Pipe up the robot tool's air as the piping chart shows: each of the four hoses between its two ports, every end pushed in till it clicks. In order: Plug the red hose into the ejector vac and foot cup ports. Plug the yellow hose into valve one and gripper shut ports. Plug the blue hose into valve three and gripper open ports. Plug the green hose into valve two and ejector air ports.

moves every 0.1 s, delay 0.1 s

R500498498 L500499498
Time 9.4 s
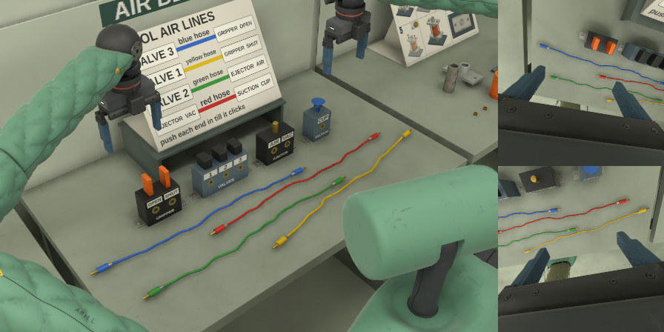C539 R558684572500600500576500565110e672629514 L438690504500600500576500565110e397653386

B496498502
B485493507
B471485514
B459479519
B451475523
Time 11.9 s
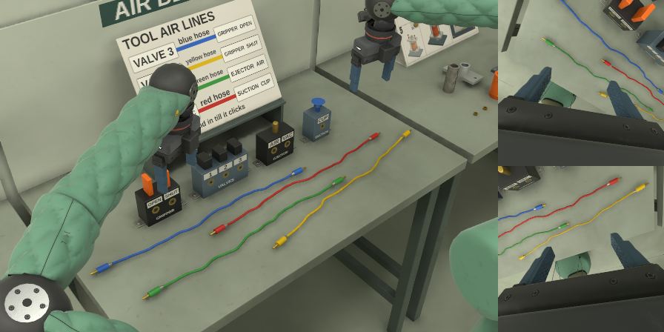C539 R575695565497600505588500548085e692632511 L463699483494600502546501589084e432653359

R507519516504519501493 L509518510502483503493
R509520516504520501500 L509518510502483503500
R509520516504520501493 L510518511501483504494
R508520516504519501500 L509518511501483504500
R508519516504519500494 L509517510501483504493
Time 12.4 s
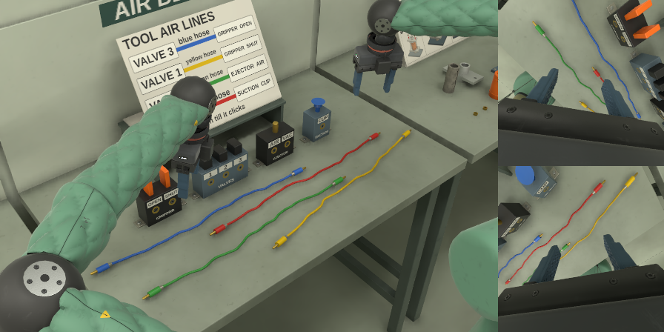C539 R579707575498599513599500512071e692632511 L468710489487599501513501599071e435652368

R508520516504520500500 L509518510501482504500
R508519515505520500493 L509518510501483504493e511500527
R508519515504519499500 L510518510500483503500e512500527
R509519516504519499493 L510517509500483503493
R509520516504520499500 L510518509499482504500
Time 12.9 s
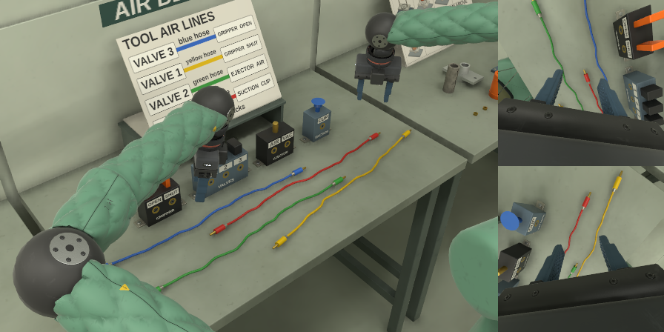C539 R583718584505598519597500477051e687629512 L473720495481598496482500598050e440650378

R509520516504520499494 L509518510499483504493
R509519516504520499500 L510519510499483504500
R509520515504519498493 L509518509499483503494
R509520514504519498500 L510519509499482503500
R509521515504520498493e466499513 L510521509499482503493
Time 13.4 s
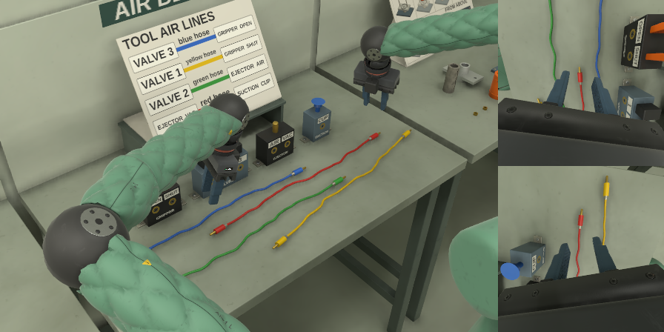C539 R587729593515597521583500445038e677626515 L477730501477597487453501588037e446652391

R509524515503520498500e465502515 L511525510498483504500
R509527514503519497500 L510527509498484503500
R506531510502513498500 L506529506499489502500
R503529504502507499500 L503526501500495501500
R502517500 L500515498
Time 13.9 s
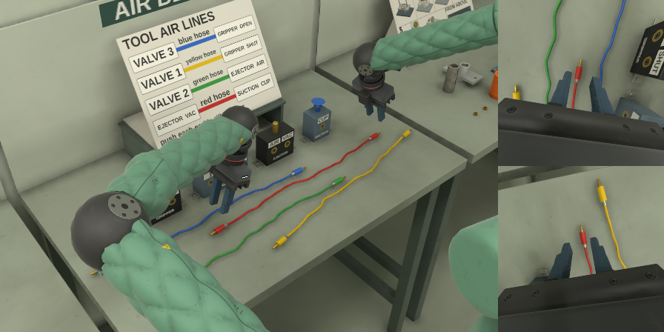C539 R590744600524595520566500425031e666628520 L481745505477595480434500575030e450658401

R501505498
hold
hold
hold
hold
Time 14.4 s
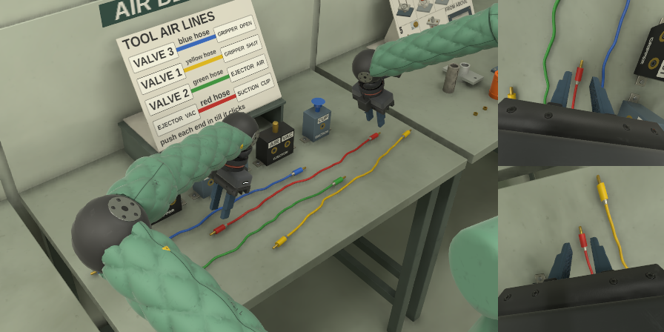C539 R591746600524595521565500424031e665628521 L481746505477595480434500575030e450659402

R500497498
R501496497 L501498498
hold
hold
hold
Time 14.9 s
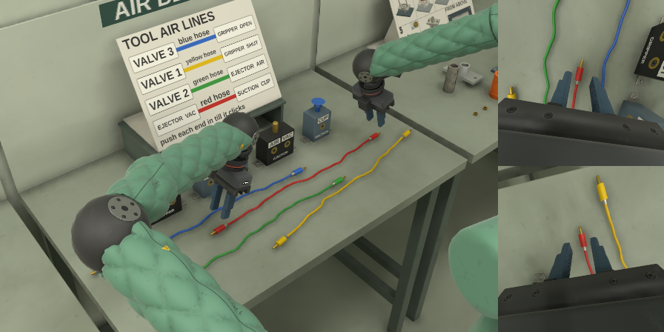C539 R591746599524595521565500424031e665628520 L482746505477595480434500575030e450659401

hold
R500514499 L500514498e502511509
R500529499 L500529498e501518512
R500534499499500500500 L500534499
R500527499 L500527499
R501514498 L500514498
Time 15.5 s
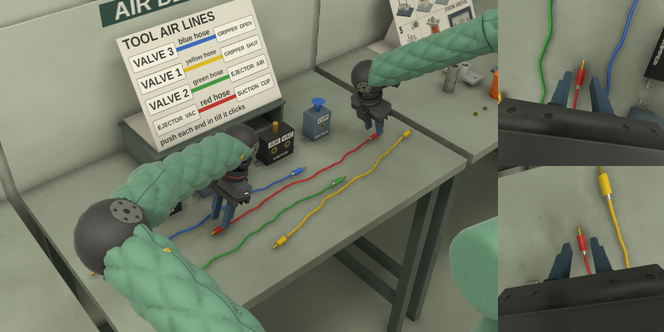C539 R591757600524595520565499424031e662633525 L481757505477595480434500575030e450664404

hold
hold
R500497498501500500469 L501498498500500500469
hold
R500499499500500500500
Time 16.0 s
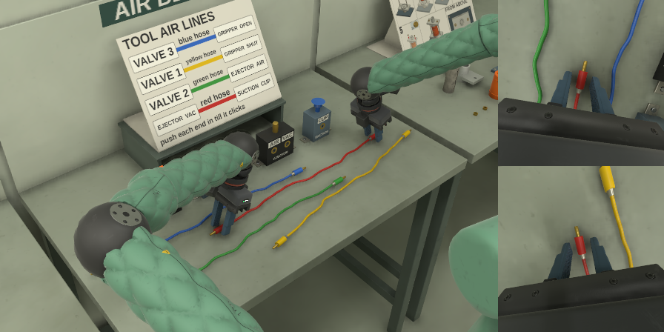C539 R591759599524595520565500424031e662633525 L482759504477595480434500576030e449665404

hold
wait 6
R500497498 L500498498
hold
hold
hold
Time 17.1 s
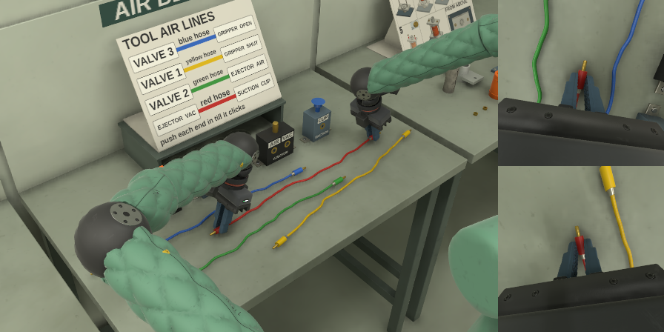C539 R591760599524595520565500424012e662633525 L481760505477595480434500576012e449665404

R499482500 L498482503
R496465502e496493496 L496465508
R493450503500499500500e497489493 L495451512501502500500
R492448502501496500500e498490493 L497450515501505500500
R490455500501491501500e502494495 L505456521501510501500
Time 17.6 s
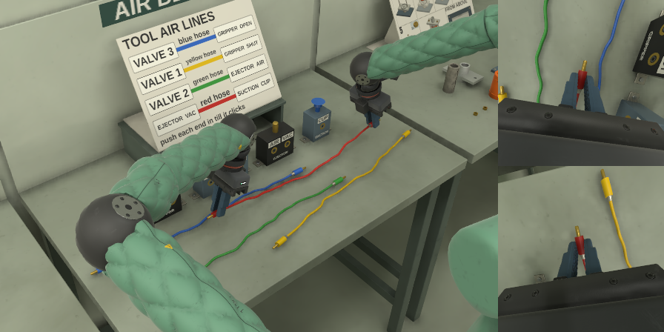C539 R589743601523595521567500426012e665628520 L480743509476595481437500577012e452658403

R488468498502485502500e504498498 L514469526502515502500
R488483497502482502500 L520483527503519502500
R489491496502481502500 L522490525503520502500
R489496494502482503500 L522497522503520501500
R489497493501482503500 L522498522503519501500
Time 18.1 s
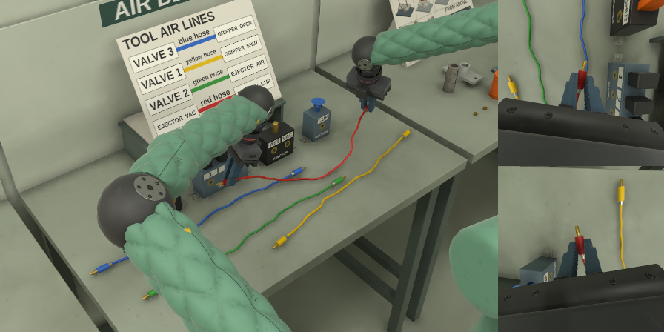C539 R583735600514595528584504446012e670627518 L488735522470595491460496592012e458655409

R489498492501481503500 L523499522503519501500
R490499493501482503500 L524499522504519501500e514507517
R490499493501482503500 L524500521504520500500e513508517
R489498493501482503500 L524499522504520500500
R489498492501481503500 L524499522503520500500
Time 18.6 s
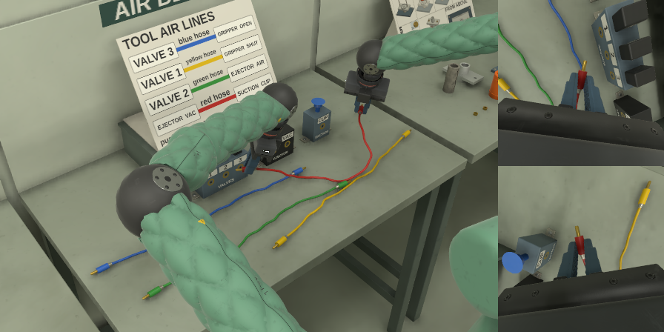C539 R577735597497595532597510479012e680633519 L501735535469595509498490599012e465656417

R489499492501482503500 L524499522503519499500
R489499492500482504500 L526500522503519499500
R489499492500481504500 L525500522504519499500
R490499491500481503500 L526499522504520499500
R490499491500481503500 L525498522503520499500
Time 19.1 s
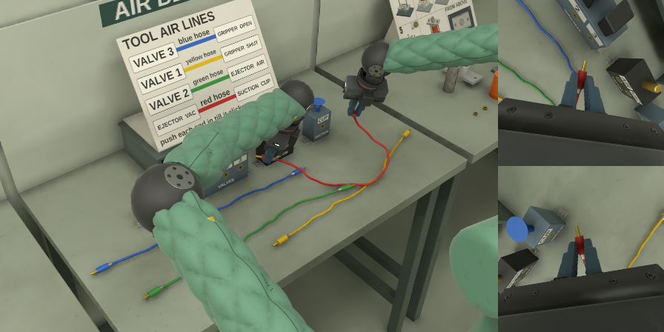C539 R572736594482594529598515512012e689642521 L514735547475594524531485594012e469661423

R489498491499482503500 L525499521503519499500
R490499491499482503500 L525499521503519498500
R490499491499482503500 L526500521503519498500
R491500491499482503500 L525500521503519498500
R490502491499482503500 L525502520503519498500
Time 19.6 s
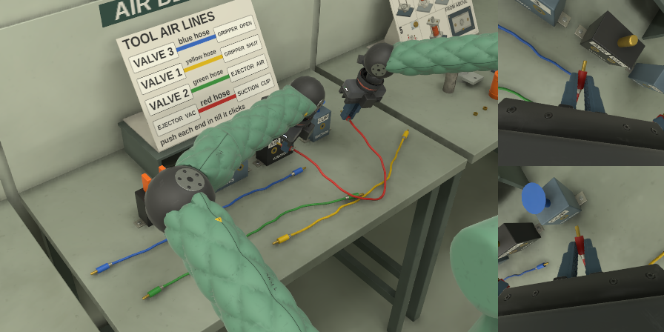C539 R566736590469593519588521542012e694653524 L527736559488593534560480577012e473668429

R490505492499483503500 L522505519503518498500
R490515495498486502500 L517515518502515498500
R490523499499489501500 L511523517502511499500
R492528502 L504529513501506499500
R494525504500498501500 L499526507e509522511
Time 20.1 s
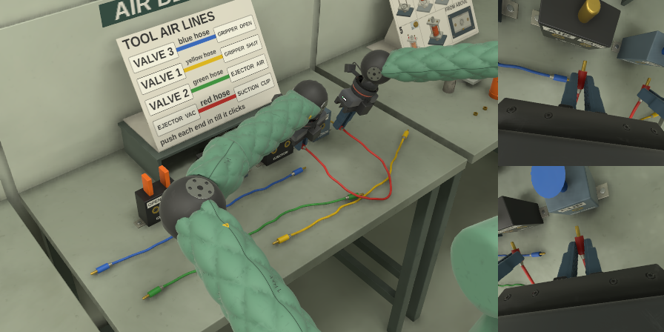C539 R562744589463592510576524560012e692659527 L534744568498592538575476561012e476677434

R497515502 L497516502
hold
hold
hold
hold
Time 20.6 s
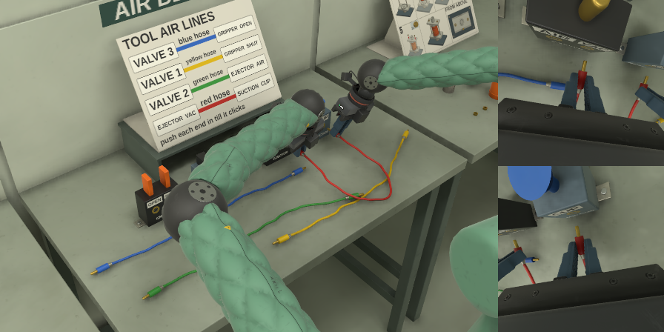C539 R561750590462592510576525560012e690661529 L534750569499592538576476561012e477681435

hold
hold
hold
hold
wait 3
R497498503 L496499503
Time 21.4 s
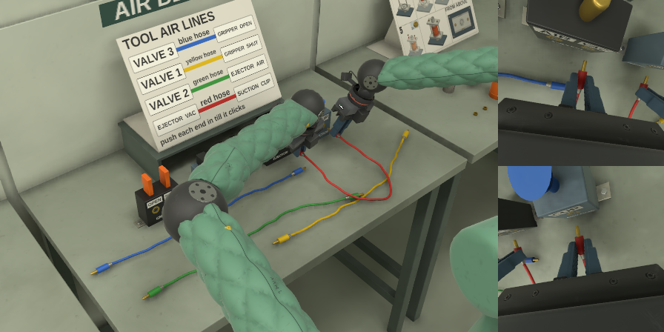C539 R560750590462592510576525560012e690661529 L534750569499592538576476561012e477681435

R494499506 L493500507500501500500
R493499507 L493500507
R495498504 L495499504
R498497502 L497498502
R499497501 L498497501
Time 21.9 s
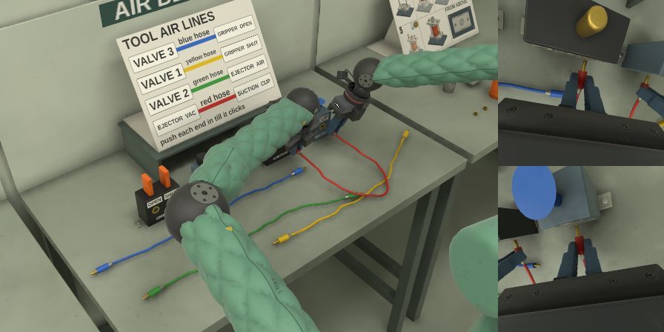C539 R558750593463592510576525560012e686660530 L531751572499592538576476560012e478683436

R498497502 L498497502
R497498502 L497498502
R498498501 L498499501
R499498500501500500500
hold
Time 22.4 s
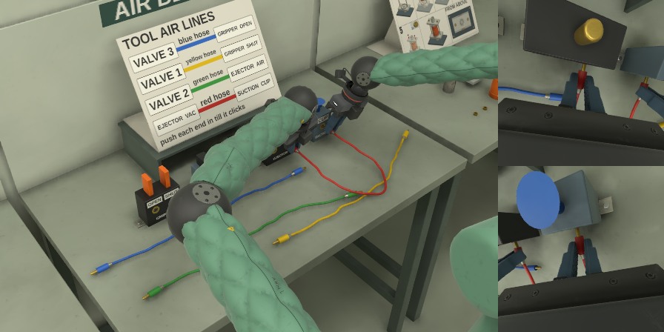C539 R557750594463592510576524560012e684660531 L530750573499592538576476560012e479683437

hold
R499497500 L498498501
R498497502 L497498502
R496498503 L495498504
R495498504 L494498505
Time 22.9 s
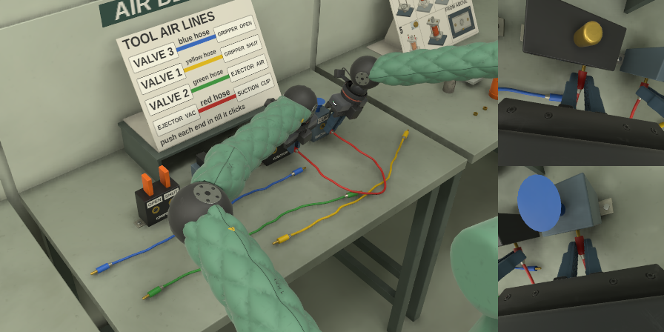C539 R556750595463592509576524561012e683659531 L530750574499593538576476560012e479684437

R495498505 L495498505
R496498505 L495498505
R495498505 L494498507
hold
R496498504
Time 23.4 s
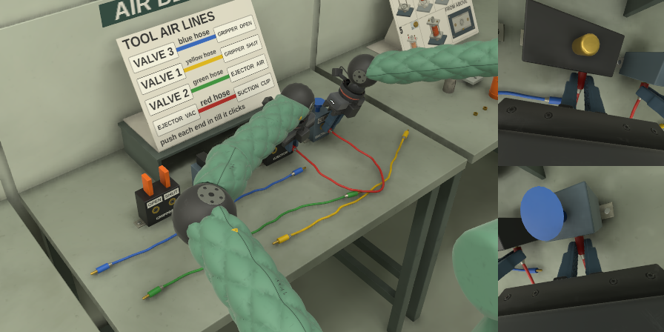C539 R555750596463593509576524561012e681659532 L528750576500593537576476561012e480685439

R497498503
hold
hold
R499498500 L498498500
R500498498501500500518 L500498499502500501518
L500498498
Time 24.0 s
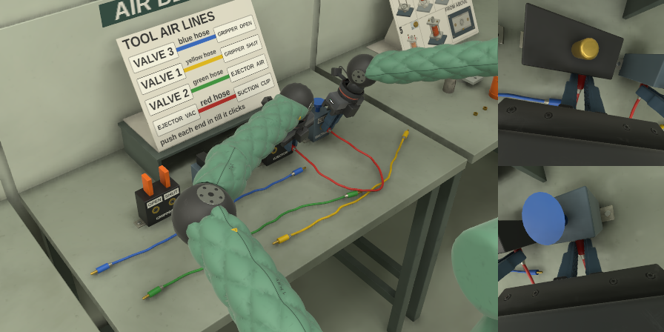C539 R555750597463593509576524561021e681659532 L528750576500593537576476560012e480685438

hold
hold
R502496497
hold
hold
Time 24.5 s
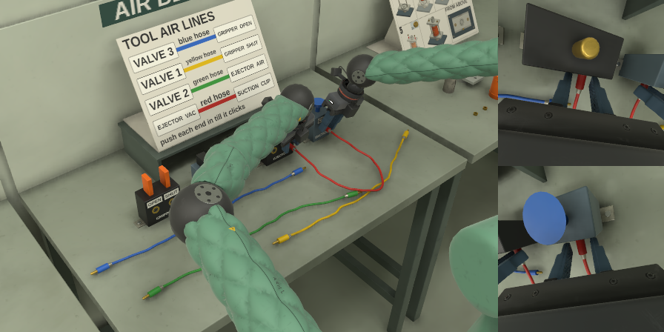C539 R555750597463592510576524561030e681659532 L528750576499592538576476560030e479684438

hold
R501496498 L501495497
R504485494 L505482493
R508474490500501500500 L508468486500498500500
R515466488501505500500e512492492 L508463475500493501500
R522468490501509499500e514490490 L503470467499486502500
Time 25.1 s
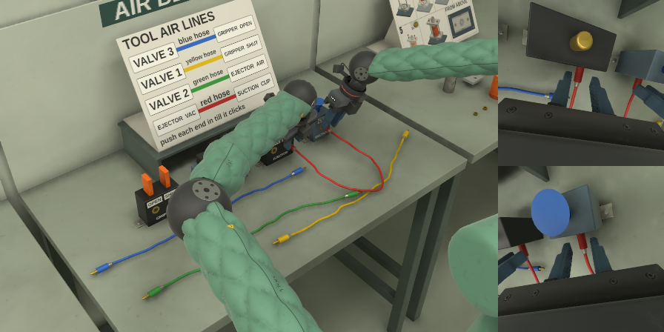C539 R557744595463592510576524560030e687657529 L530742572498592538575476562030e478676435

R524477495501513498500 L498483466498482502500
R524489501501516497500 L494493469498481501500
R523497504501517497500 L493499471498481501500
R523498505501517497500 L492501469497480502500
R524498504501517497500 L493499468497480502500
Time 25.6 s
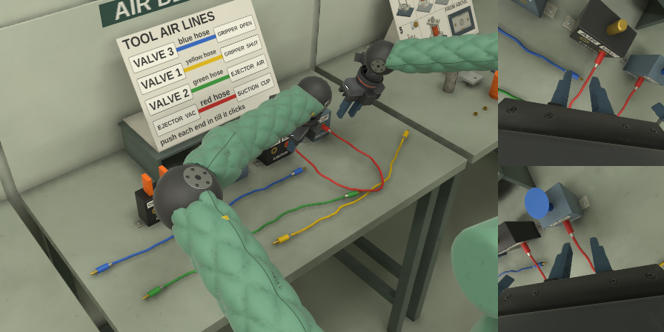C539 R568736594469593520589520542030e693653524 L529737558485593534555479581030e475667430

R524497503502516497500 L494498467497480501500
R524498503501517497500 L494498467497479501500
R524498503501517497500 L494499468497480501500
R524499503501517496500 L494499468497480500500
R523499503500516496500 L494499468497480500500e501493497
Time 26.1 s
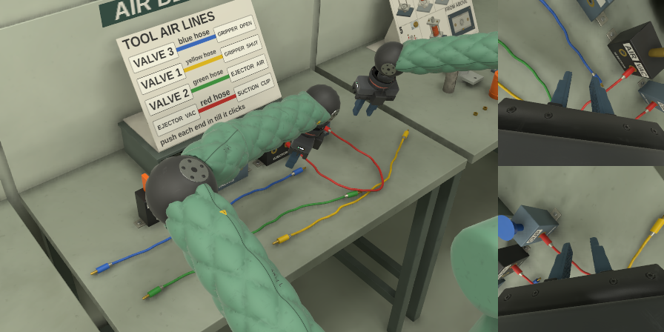C539 R581737597482594529598515511030e696646519 L525737541472594521520485597030e473658424

R523498503500516497500 L494499468497480500500
R524498503500517497500 L495498468496480500500
R525498502500517497500 L495498467496480500500
R524498502500516497500e488489500 L495499467497480500500
R524499502499517497500 L495499467497480499500
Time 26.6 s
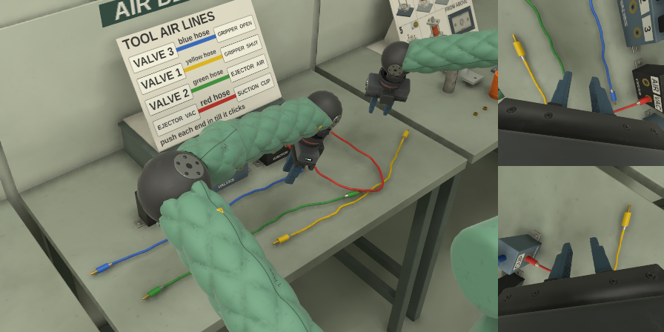C539 R593737599496595532598510482030e696640515 L523737525468595504485490598030e470652419

R523498502499517496500 L495498468497480499500
R524499502499517497500 L495499467497480499500
R524499502499516497500 L496499468497480499500
R525500502499517497500 L497500467497480498500e494498493
R524501501499517497500 L497500468497480498500e493500493
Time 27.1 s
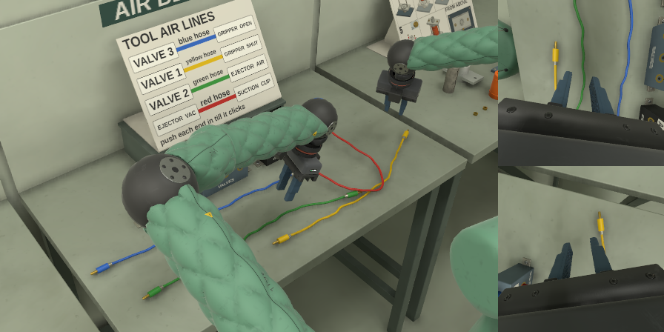C539 R605737601511595529589504454030e693635513 L520737509471595489452495587030e466649413

R523505501499517497500 L496503468497480498500
R522509501498515497500 L497508470498481498500
R514516500499510498500 L497517478498486499500
R507519499500505500500 L499523487499493499500
R502514499 L501518494499497500500
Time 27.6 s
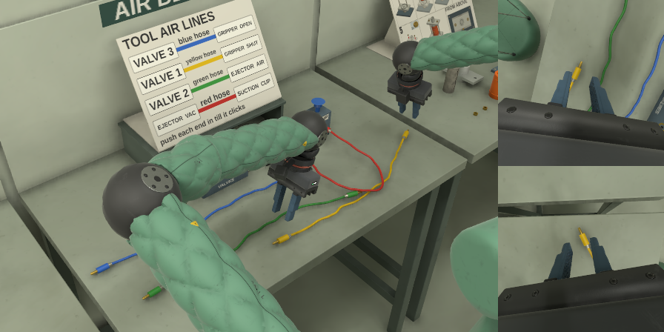C539 R615743602521595523575500434030e691635515 L518743495478595478428499569030e460652409

R501505499500500500500 L500506498500499500500
L500498499
hold
hold
hold
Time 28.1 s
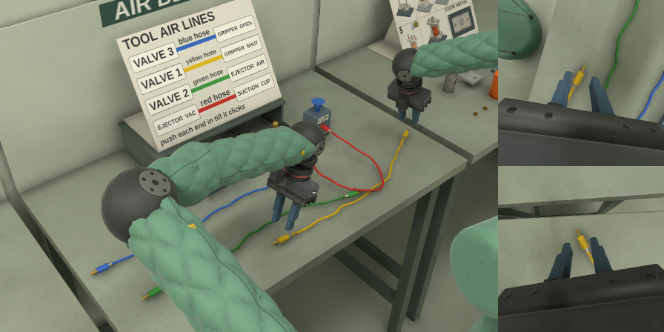C539 R615746602521595523575500434030e691636515 L519746495479595477427500568030e460652409

R500503499500496500500e494505507 L501502500500506500500
R500507498500492500500 L502505501500511500500
R500512497500489500500 L503508501500515500500
R499514497500487500500 L504510501500516500500
R499517497500487500500 L503516501500513500500
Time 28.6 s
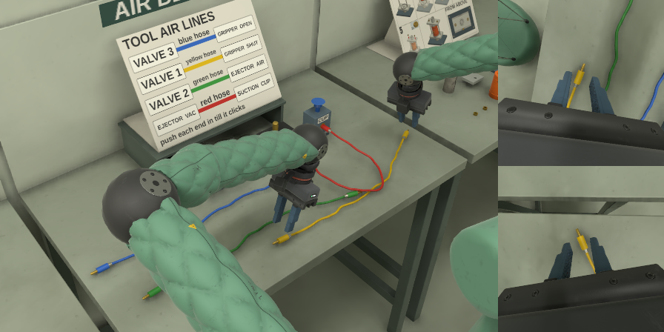C539 R615750602518595525582500443030e693639516 L519749496475595481438500579030e460654411

R499518497500489500500 L502521500500508500500e503514511
R500518497 L500523499
R500514498500498500500 L500520499501501500500
R500508498 L500512499
L500504498
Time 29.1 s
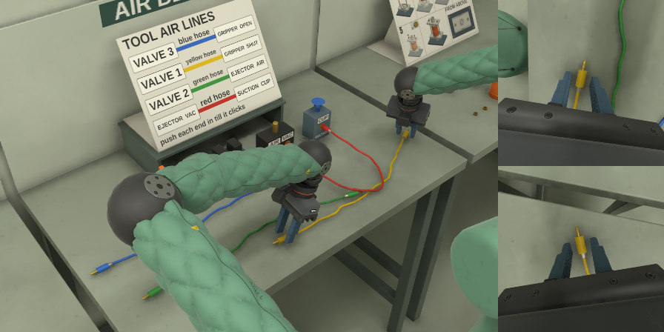C539 R615759601515595527589499454030e694643518 L520760496474595484447500585030e460659414

hold
R501497498501500500470 L500498498500500500470
hold
R500498499
hold
